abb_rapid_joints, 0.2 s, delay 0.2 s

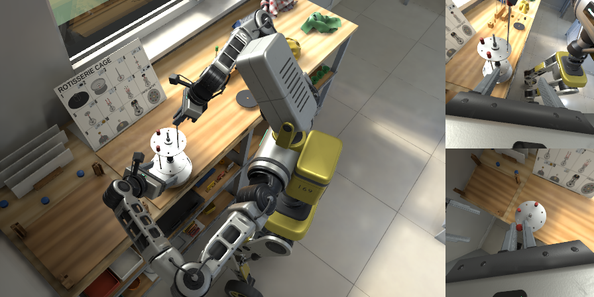R joints 133 10 -93 100 -75 75 -111, 383 80 381, 45 21 -87, 42 -91 0, 12. L joints 129 81 -119 108 151 -79 107, 352 237 312, -10 -81 -57, -99 13 0, 80. Torso joints 407. Base. Camera -8 722 1276, 19 -55 -81, -91 -42 7
T_ROB_R: MoveAbsJ [132.8,9.5,-92.6,100.5,-75.4,75.2,-111.4], vmax, fine, tool0;
T_ROB_R: g_MoveTo 12.4;
T_ROB_L: MoveAbsJ [128.7,80.6,-119.1,107.6,150.7,-79.0,106.7], vmax, fine, tool0;
T_ROB_L: g_MoveTo 80.0;
Set_torso [406.8];
Set_base [0.0,0.0,0.0];

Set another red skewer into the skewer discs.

T_ROB_R: MoveAbsJ [130.8,9.5,-94.4,103.5,-78.1,72.9,-108.7], vmax, fine, tool0;
T_ROB_R: g_MoveTo 0.0;
